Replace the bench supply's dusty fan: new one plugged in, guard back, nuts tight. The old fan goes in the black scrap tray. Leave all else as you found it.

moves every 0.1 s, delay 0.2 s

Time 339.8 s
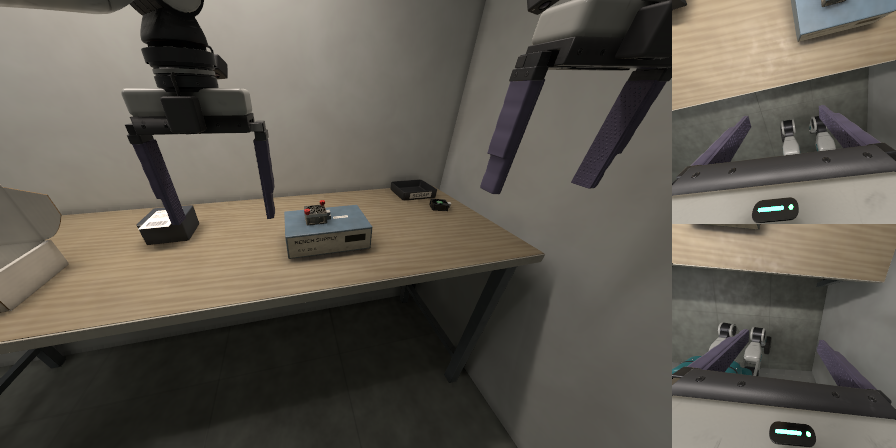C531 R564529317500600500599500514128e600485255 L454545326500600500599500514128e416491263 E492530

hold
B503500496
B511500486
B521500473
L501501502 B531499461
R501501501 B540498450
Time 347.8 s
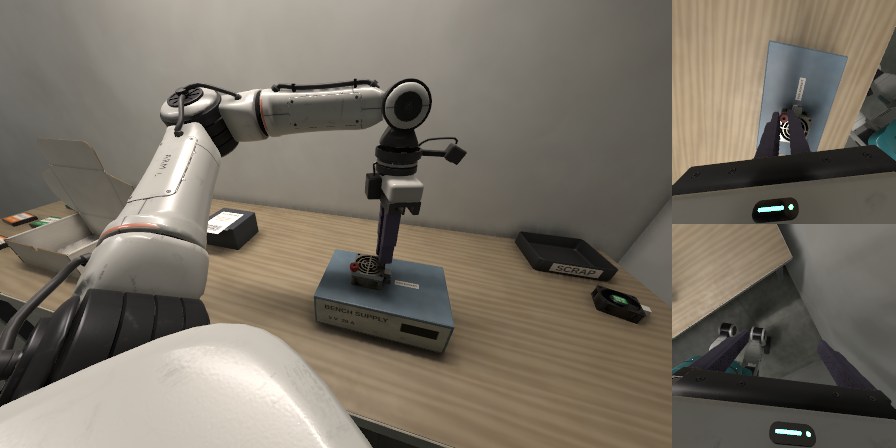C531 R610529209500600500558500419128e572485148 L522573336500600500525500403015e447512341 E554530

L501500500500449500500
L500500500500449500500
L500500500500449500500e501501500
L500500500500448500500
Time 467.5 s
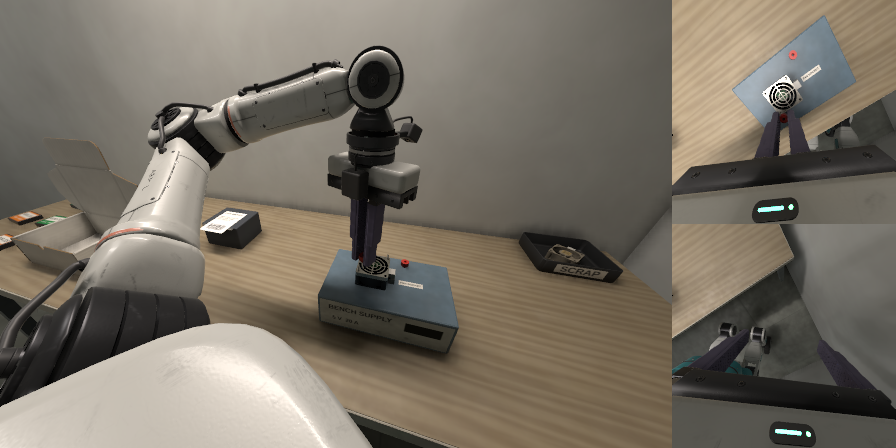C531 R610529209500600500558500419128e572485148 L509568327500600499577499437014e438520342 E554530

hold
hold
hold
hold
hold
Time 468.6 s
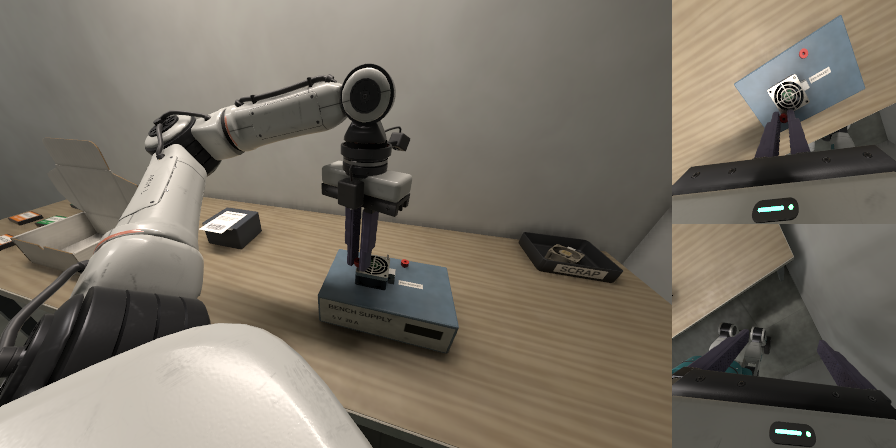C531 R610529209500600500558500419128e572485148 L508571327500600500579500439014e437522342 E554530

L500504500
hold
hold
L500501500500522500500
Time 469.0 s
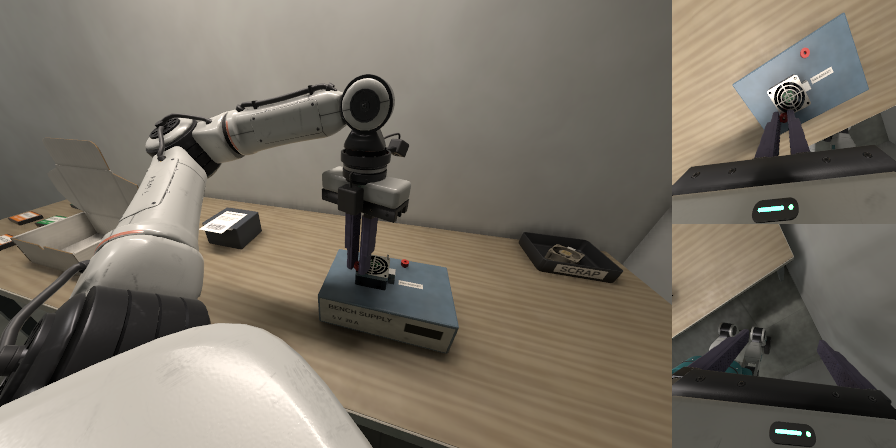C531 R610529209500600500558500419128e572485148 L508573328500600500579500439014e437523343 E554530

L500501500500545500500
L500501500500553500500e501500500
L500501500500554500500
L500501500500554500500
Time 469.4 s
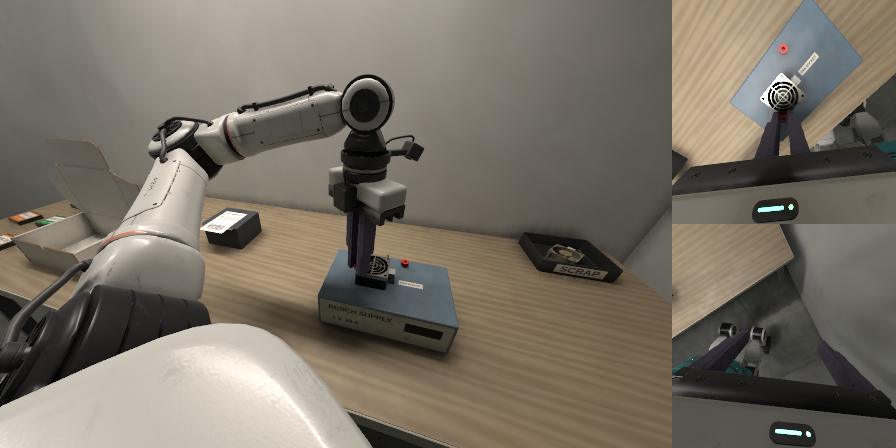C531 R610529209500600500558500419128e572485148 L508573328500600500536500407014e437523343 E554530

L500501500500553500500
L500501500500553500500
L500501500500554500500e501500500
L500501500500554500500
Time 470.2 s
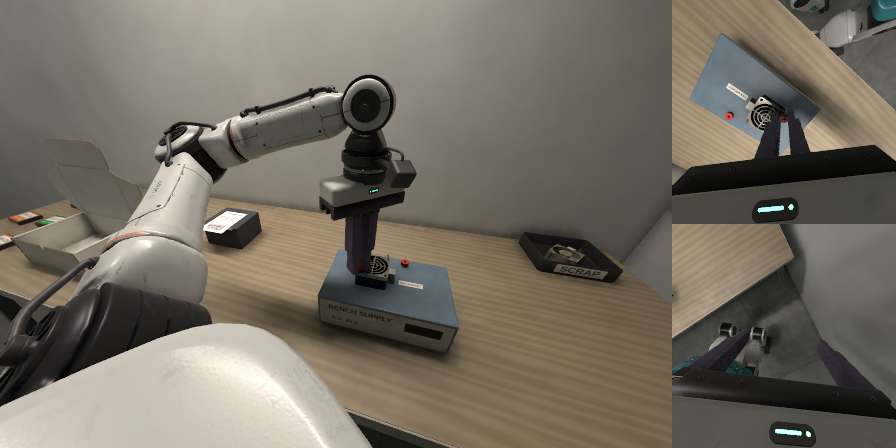C531 R610529209500600500558500419128e572485148 L508573328499600500405500470014e438526344 E554530

L500501500500554500500
L500501500500553500500
L500501500500553500500
L500501500500553500500e499500500
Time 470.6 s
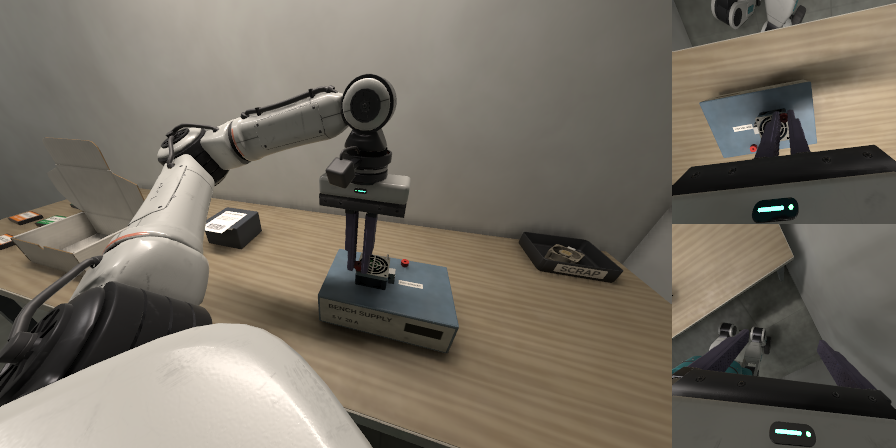C531 R610529209500600500558500419128e572485148 L508573328500600500413499550014e439527344 E554530

L500501500500553500500
L500501500500553500500
L500501500499550500500
L500501500499531500500
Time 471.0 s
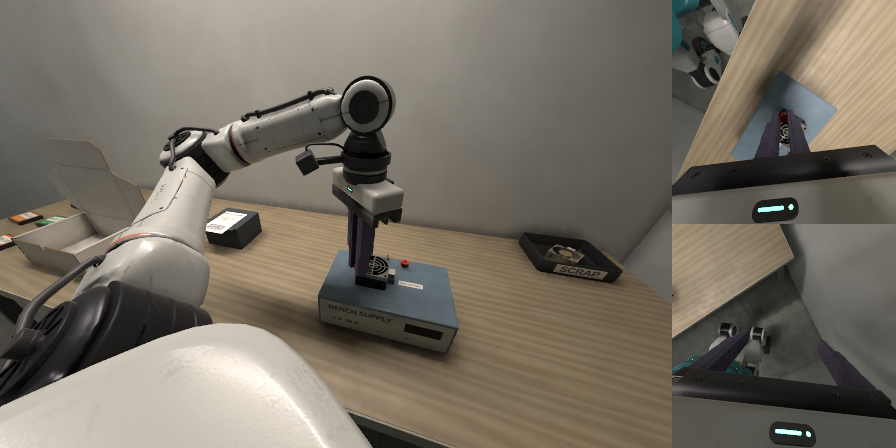C531 R610529209500600500558500419128e572485148 L508573328500600501477499597014e439528345 E554530

L500501500500510500500
hold
hold
L500501500500500500511
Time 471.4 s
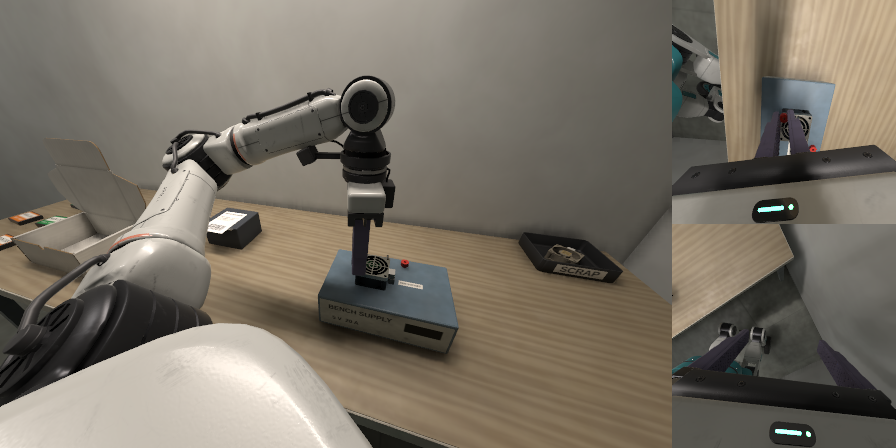C531 R610529209500600500558500419128e572485148 L508573328500600500505500600014e439529345 E554530

hold
hold
hold
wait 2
L500499500500486500500
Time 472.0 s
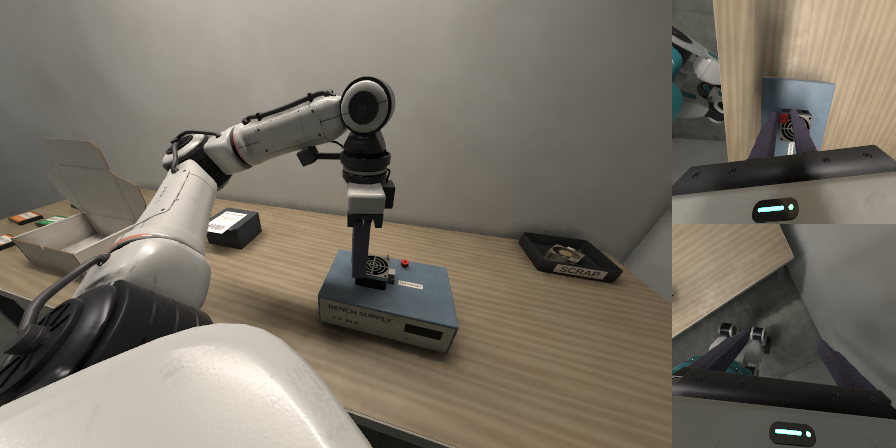C531 R610529209500600500558500419128e572485148 L508573327500600500505500600025e439529345 E554530

L500499500500462500500e499497499
L500500500500447500500
L500500500500443500500e499494498
L500500500500442500500
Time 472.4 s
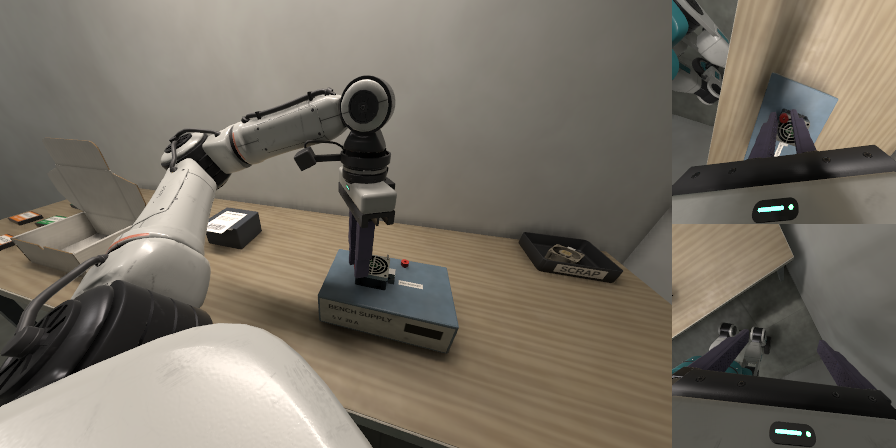C531 R610529209500600500558500419128e572485148 L508573328500600500457500590025e439528345 E554530

L500500500500442500500
L500500500500442500500
L500500500500442500500e499497499
L500500500500442500500
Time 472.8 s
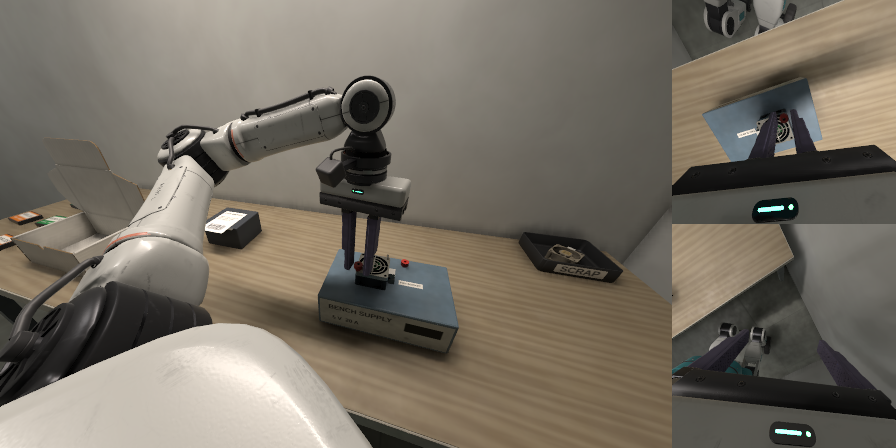C531 R610529209500600500558500419128e572485148 L508573327500600500403500523025e438527344 E554530

L500500500500442500500
L500500500500442500500e499495498
L500500500500442500500
L500499499500443500500
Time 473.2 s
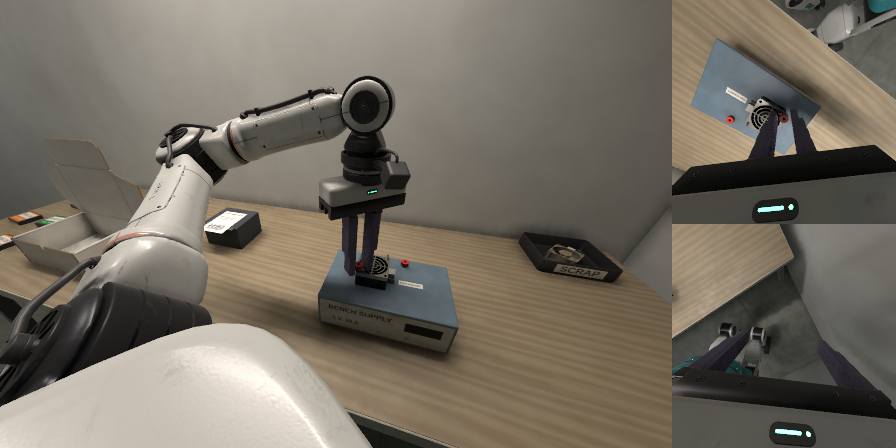C531 R610529209500600500558500419128e572485148 L508573327500600500421500439025e438525343 E554530

L500500500500443500500
L500500500500442500500e499495498
L500500500500442500500
L500500500500442500500
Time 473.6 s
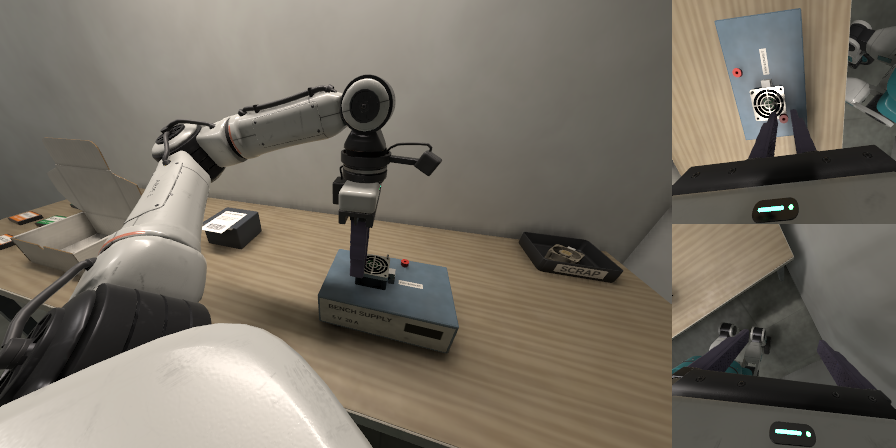C531 R610529209500600500558500419128e572485148 L508573327500600500497500400025e437524343 E554530

L500500500499442500500e499495498
L500500500499442500500
L500500500500442500500
L500500500500442500500
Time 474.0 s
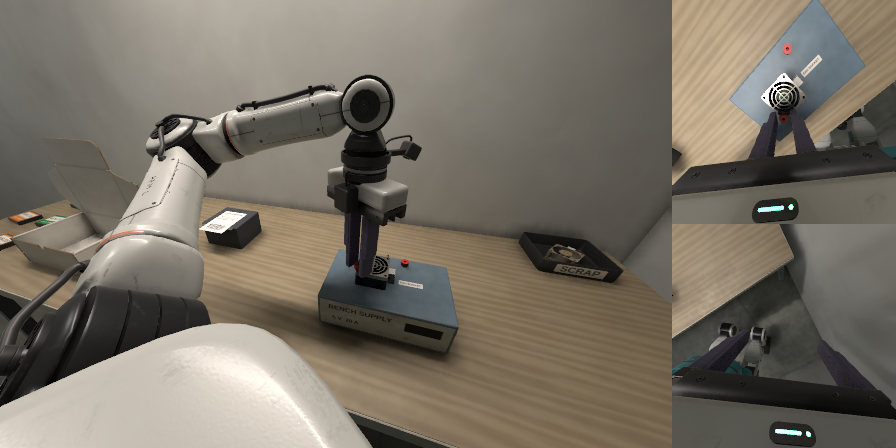C531 R610529209500600500558500419128e572485148 L508573327500600500576500435025e437522342 E554530

L500500500500442500500e498496498
L500500500500442500500
L500499500500442500500
L500500500500442500500e498495498
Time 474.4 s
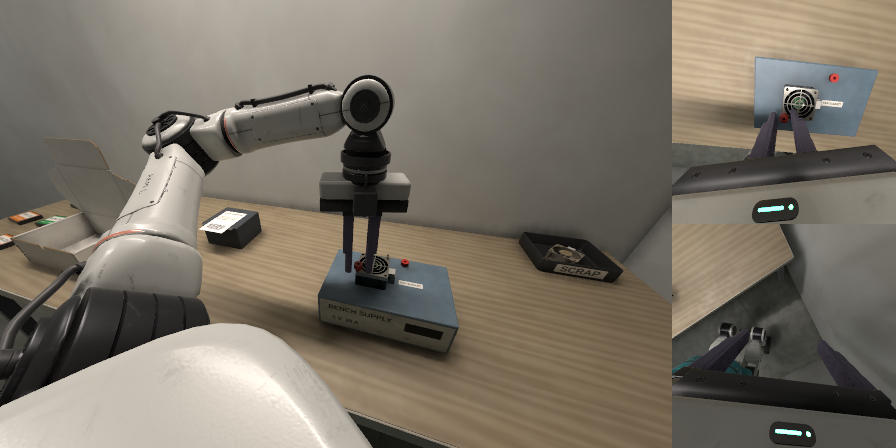C531 R610529209500600500558500419128e572485148 L508573327500600500598500519025e436521342 E554530

L500500500500442500500
L500500500500456500500
L500500500500479500500
hold
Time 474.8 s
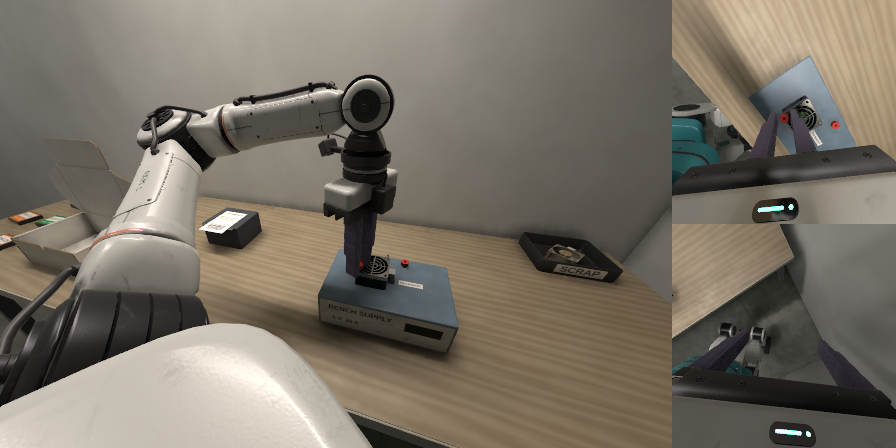C531 R610529209500600500558500419128e572485148 L508573327500600500554500584025e436520341 E554530

hold
L500500500500501499475
hold
L500500500500500500500
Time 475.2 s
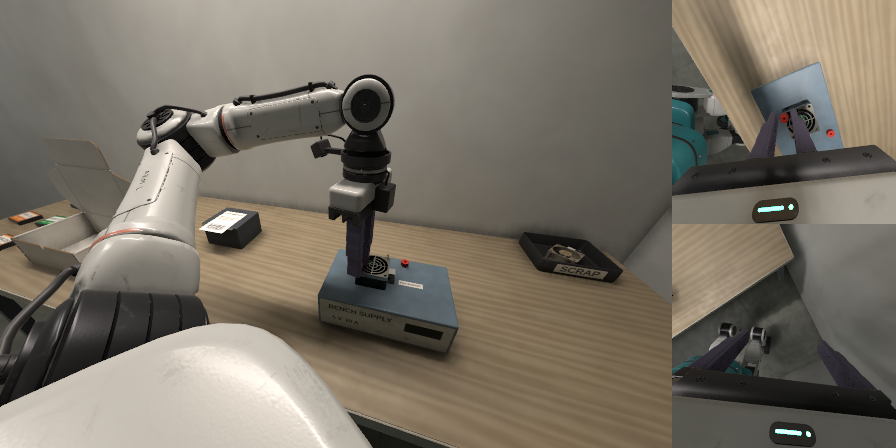C531 R610529209500600500558500419128e572485148 L508573327500600500550500586025e435520341 E554530

hold
hold
hold
L500500500500504500500
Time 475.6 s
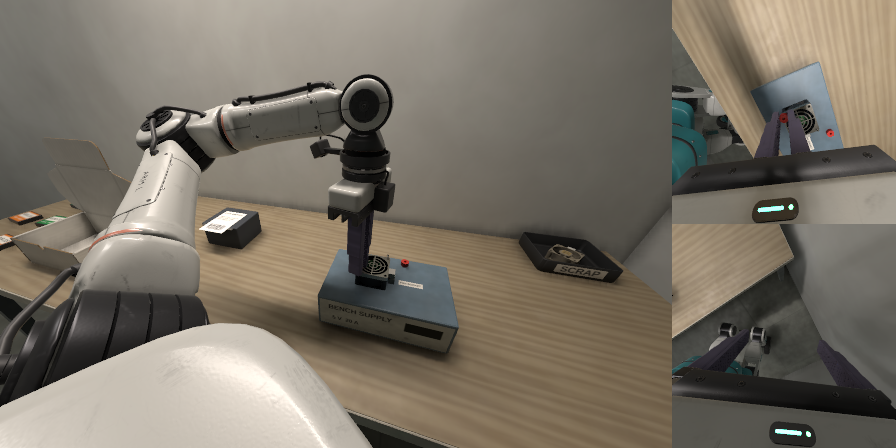C531 R610529209500600500558500419128e572485148 L508573327501600500550500586015e435520341 E554530

L500500500500523500500
L500500500500543500500e501502501
L500500500500552500500
L500500500500554500500
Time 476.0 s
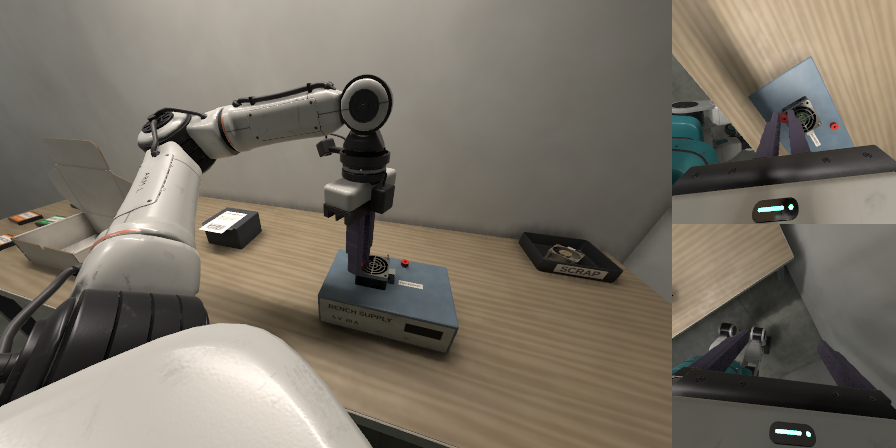C531 R610529209500600500558500419128e572485148 L508573327501600500577500564015e436521341 E554530

L500500500500554500500e502502501
L500500500500553500500
L500500500500553500500
L500500500500554500500e502502501
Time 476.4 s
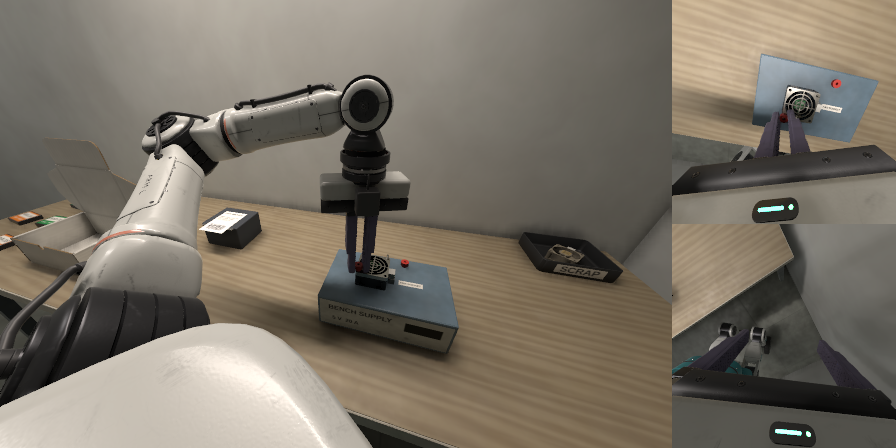C531 R610529209500600500558500419128e572485148 L508573328500600499599500487015e436522342 E554530

L500500500500554500500
L500500500500553500500
L500500500500553500500e501501501
L500500500500554500500
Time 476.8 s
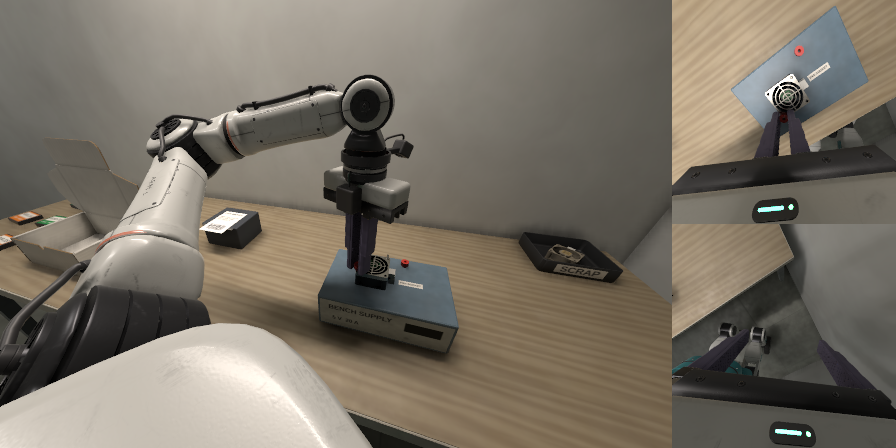C531 R610529209500600500558500419128e572485148 L508573327500600499558500418015e437524343 E554530

L500500500500554500500
L500500500500554500500
L500500500500554500500e500501500
L500500500500553500500
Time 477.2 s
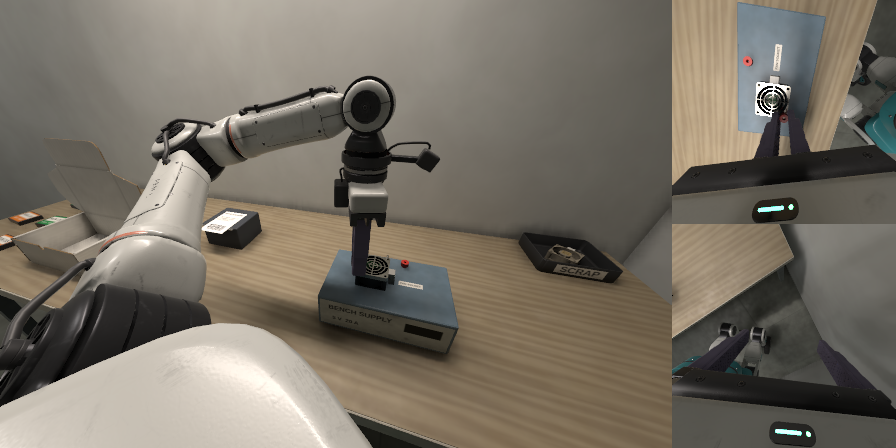C531 R610529209500600500558500419128e572485148 L508573327499600500479500402015e438525343 E554530

L500500500500553500500
L500500500500554500500
L500500500500554500500e500500500
L500500500500554500500
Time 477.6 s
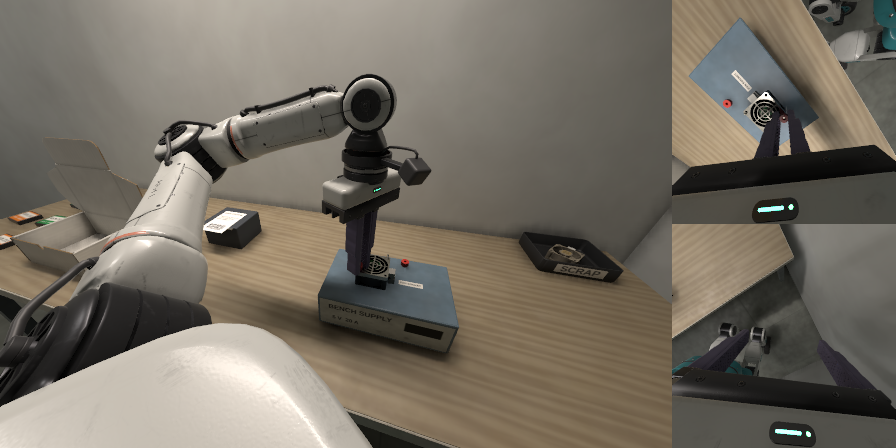C531 R610528209500600500558500419128e572485148 L508573328499600500414500449015e438526344 E554530

L500500500500554500500
L500500500500553500500
L500500500500553500500e500503501
L500500500500554500500
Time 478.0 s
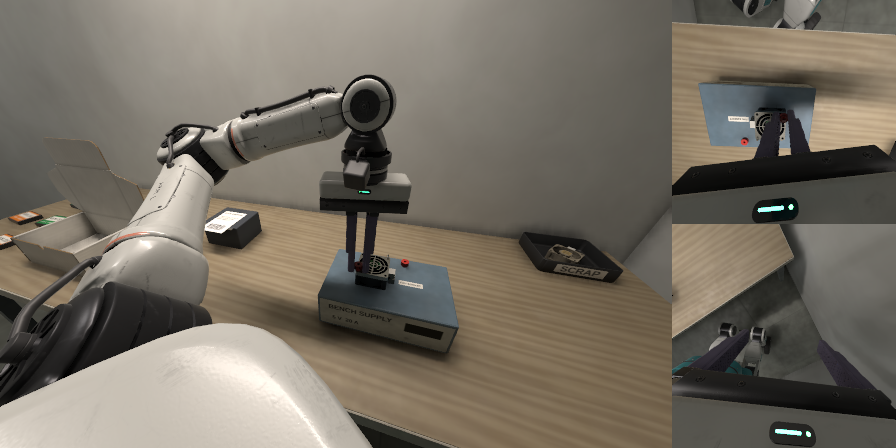C531 R610529209500600500558500419128e572485148 L508573328500600501404500529015e438527344 E554530

L500500500500554500500
L500500500500554500500e500501500
L500500500500554500500
L500500500500550500500
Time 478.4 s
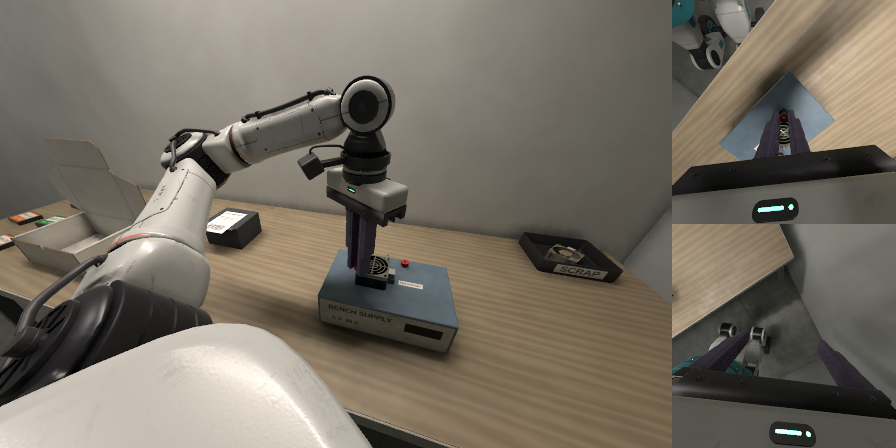C531 R610529209500600500558500419128e572485148 L508573328500600501457500590015e438528344 E554530

L500500500500530500500
L500500500500510500500
hold
hold
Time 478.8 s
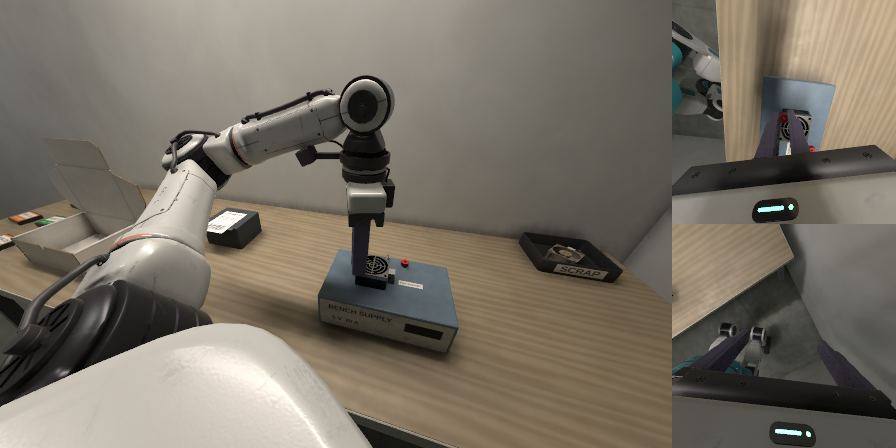C531 R610529209500600500558500419128e572485148 L508573328501600500503500600015e439529345 E554530

L500500500500500500510
hold
hold
hold
L500500500500496500500
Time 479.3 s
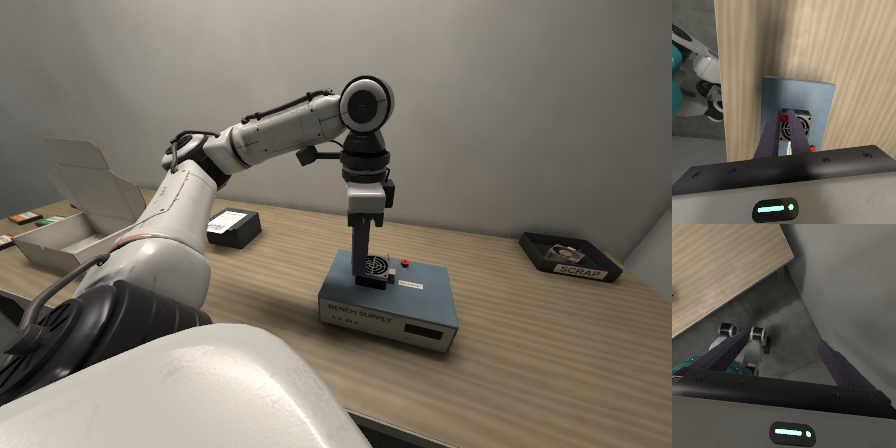C531 R610529209500600500558500419128e572485148 L508573328501600500503500600025e439529345 E554530

L500500500500475500500e499496499
L500500500500453500500
L500500499500444500500
L500500500500443500500
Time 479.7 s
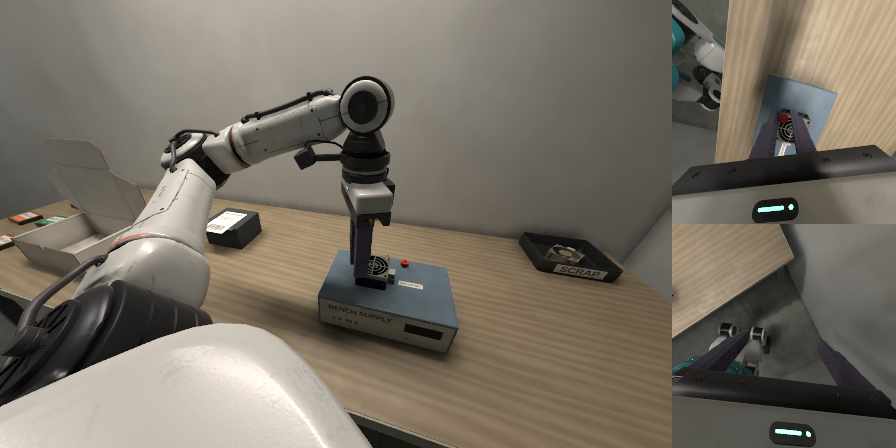C531 R610529209500600500558500419128e572485148 L508573328500600500466500594025e438528344 E554530

L500500500500442500500e499494498
L500500500500442500500
L500500500500442500500
L500500500500442500500
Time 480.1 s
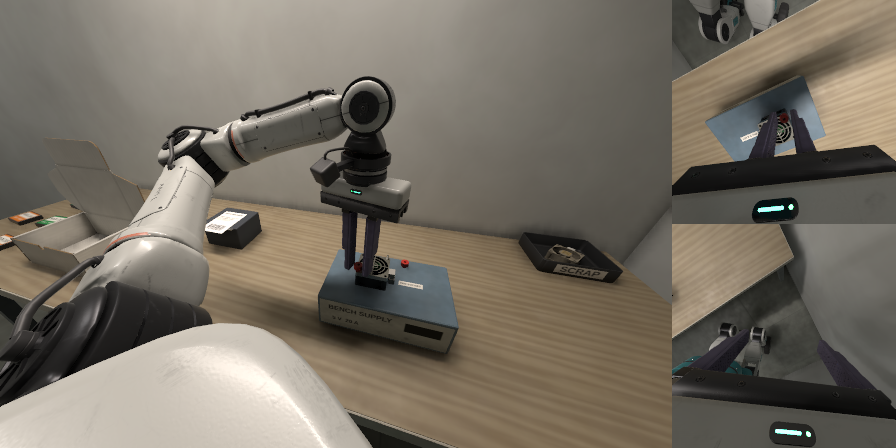C531 R610529209500600500558500419128e572485148 L508573327500600501406500533025e438527344 E554530

L500500500500442500500e499497499
L500500500500443500500
L500500500500443500500
L500500500500442500500e498497499
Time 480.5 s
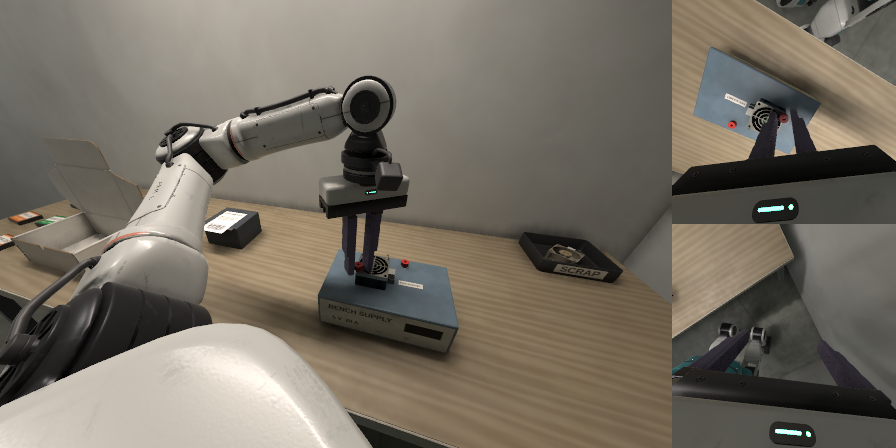C531 R610529209500600500558500419128e572485148 L508573327500600500415500448025e438526344 E554530

L500500500500442500500
L500500500500442500500e498495498
L500500500500442500500
L500499500500442500500
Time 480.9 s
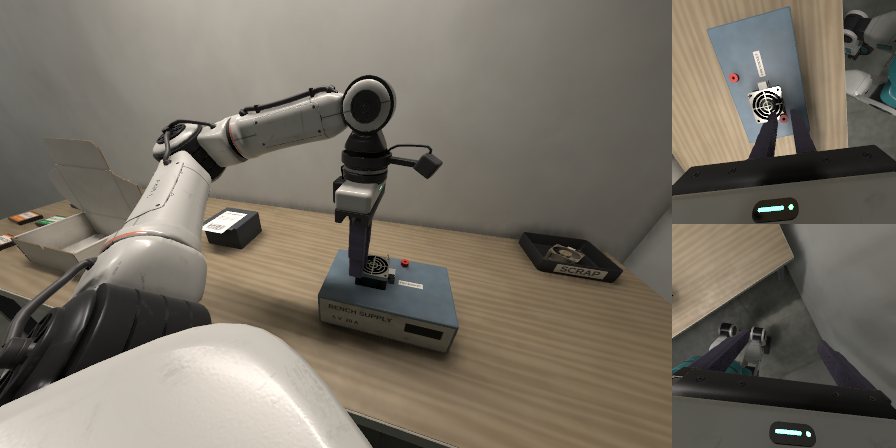C531 R610529209500600500558500419128e572485148 L508573327499600500487500401025e437524343 E554530

L500500500500442500500
L500500500500442500500e497495498
L500500500500442499500
L500500500500443499500
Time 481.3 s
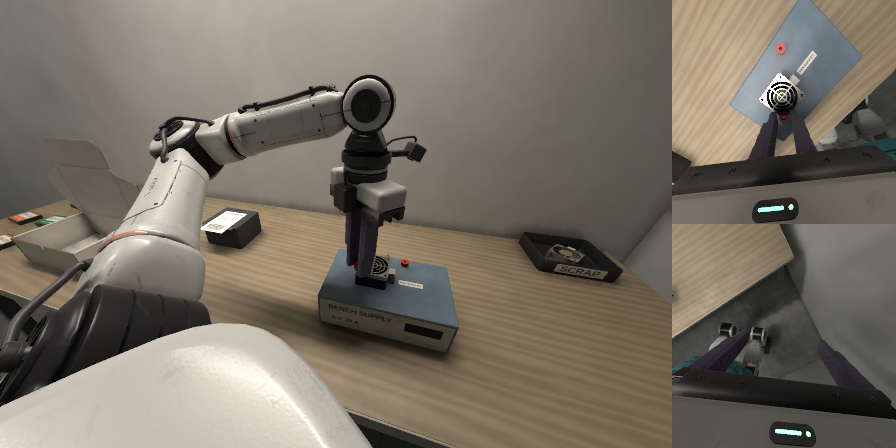C531 R610529209500600500558500419128e572485148 L508573327499600500569500428025e437523343 E554530

L500500500500443500500
L500500500499442500500e499493497
L500500500499442500500
L500500500500442500500
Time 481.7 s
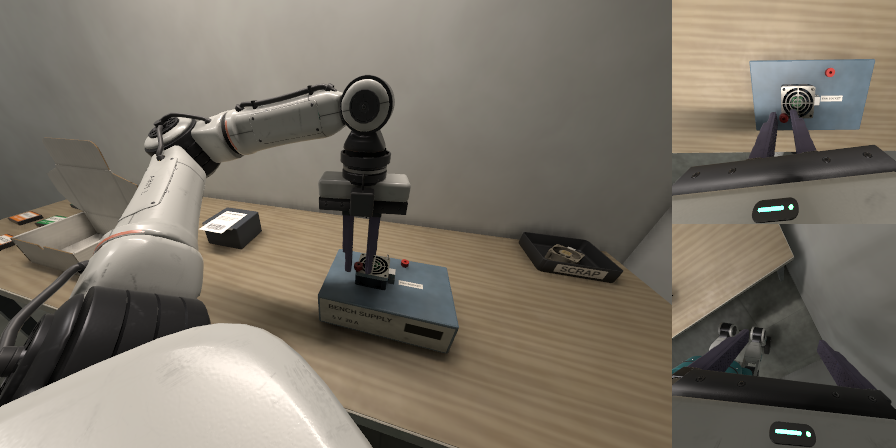C531 R610529209500600500558500419128e572485148 L508573327500600500600500508025e436521342 E554530

L500500500500442500500
L500500500500446500500
L500500500500467500500
L500500500500489500500
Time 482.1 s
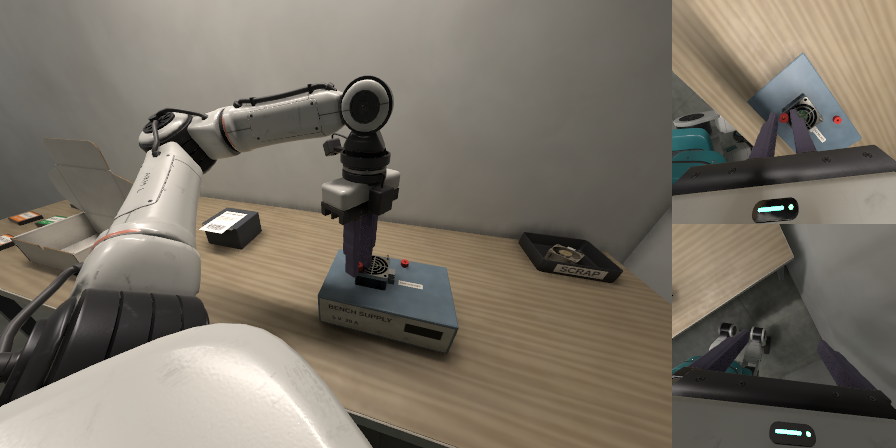C531 R610529209500600500558500419128e572485148 L508573327500600500558500581025e436521341 E554530

hold
hold
L500500500500501500475
hold
hold
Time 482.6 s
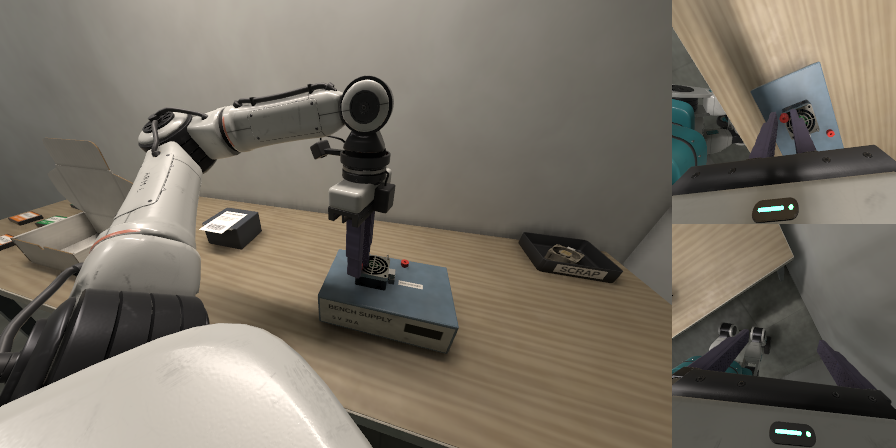C531 R610529209500600500558500419128e572485148 L508573327500600500550500586025e436521341 E554530

hold
hold
hold
L500500500500503500500e499498499
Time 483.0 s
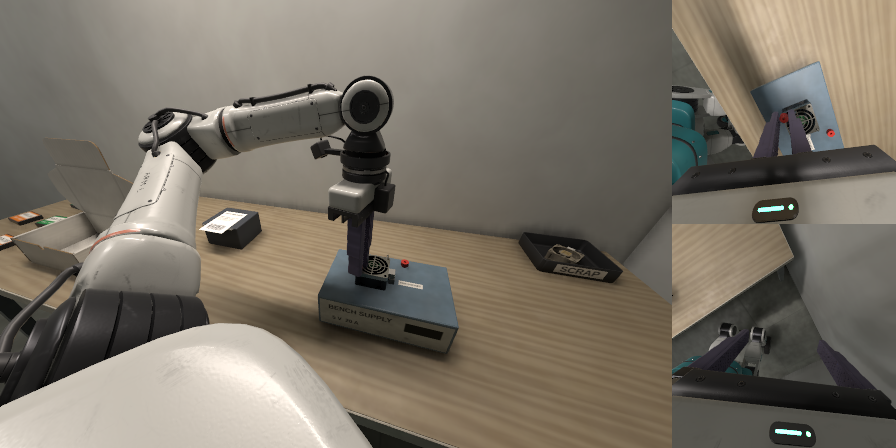C531 R610529209500600500558500419128e572485148 L508573327500600500551500586014e436520341 E554530

L500500500500523500500e500498499
L500500500500543500500
L500500500500552500500
L500500500500554500500
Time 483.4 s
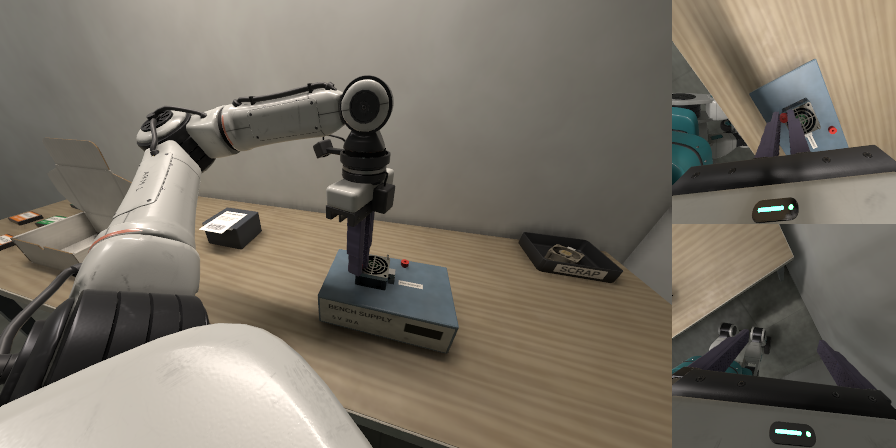C531 R610529209500600500558500419128e572485148 L508573327500600500570500571014e436520341 E554530

L500500500500553500500e501502501
L500500500500553500500
L500500500500554500500
L500500500500554500500e501502501
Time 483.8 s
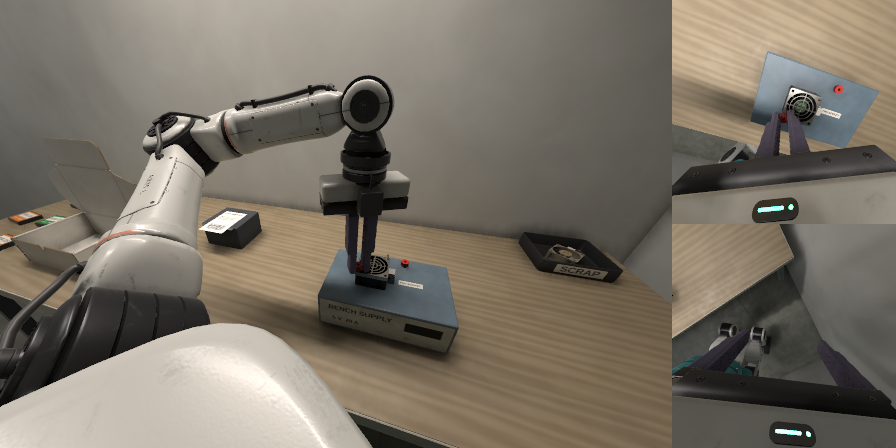C531 R610529209500600500558500419128e572485148 L508573327500600500600500498014e436522342 E554530

L500500500500554500500
L500500500500554500500
L500500500500553500500e501502501
L500500500500553500500
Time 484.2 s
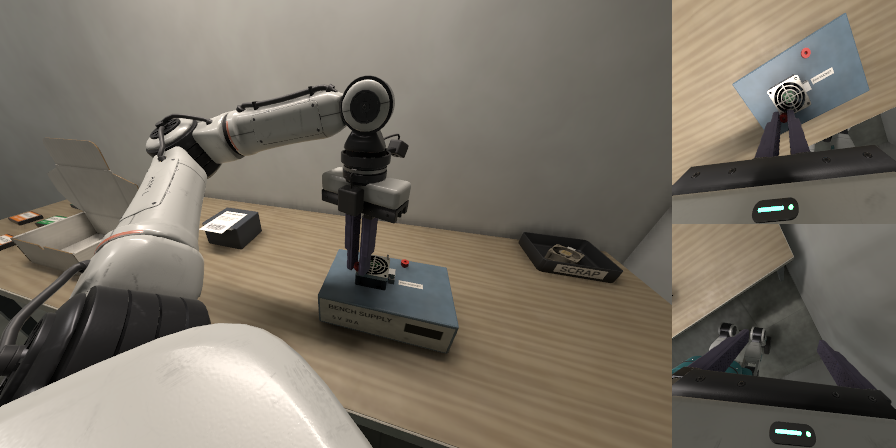C531 R610529209500600500558500419128e572485148 L508573327500600500566500424014e437524343 E554530

L500500500500554500500
L500500500500554500500e501500500
L500500500500554500500
L500500500500554500500
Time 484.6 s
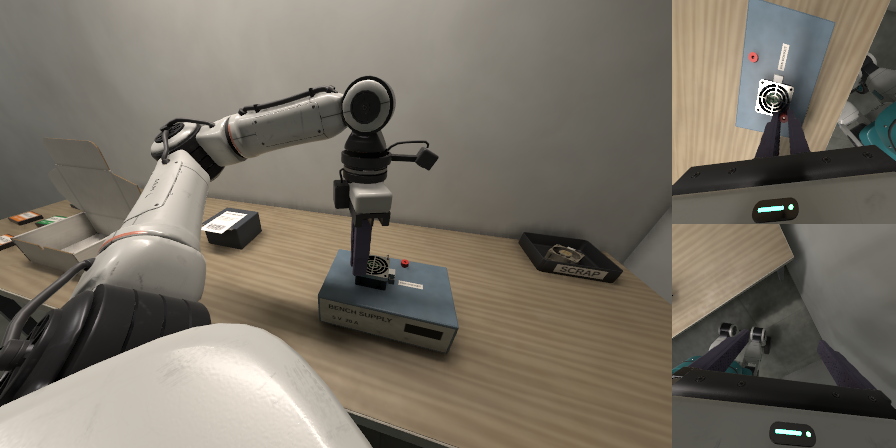C531 R610529209500600500558500419128e572485148 L508573327500600500489500401014e437524343 E554530

L500500500500553500500
L500500500500553500500
L500500500500554500500e500500500
L500500499500554500500
